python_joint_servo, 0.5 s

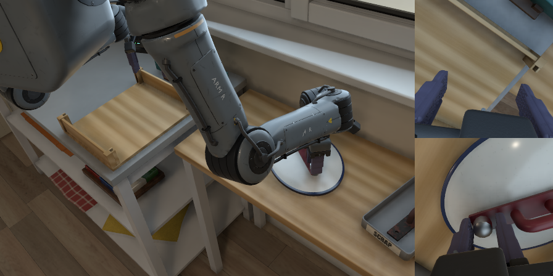R joints -9 17 22 80 -59 -68 -79, 321 -440 833, 0 -1 -100, 90 43 0, 32. L joints 8 -3 -20 93 0 -102 21, 454 92 982, 0 0 -100, 0 -100 0, 94. Torso joints 634. Base. Camera -420 -546 1643, 64 36 -68, 37 -92 -14
right.servo_j([-0.149, 0.302, 0.390, 1.390, -1.028, -1.184, -1.381])
right.gripper.move(0.032)
left.servo_j([0.141, -0.053, -0.350, 1.630, -0.005, -1.780, 0.359])
left.gripper.move(0.094)
torso.move(0.634)
base.move(0.000, 0.000, 0.000)

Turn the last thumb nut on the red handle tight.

right.servo_j([-0.149, 0.351, 0.342, 1.377, -1.075, -1.133, -1.468])
right.gripper.move(0.000)
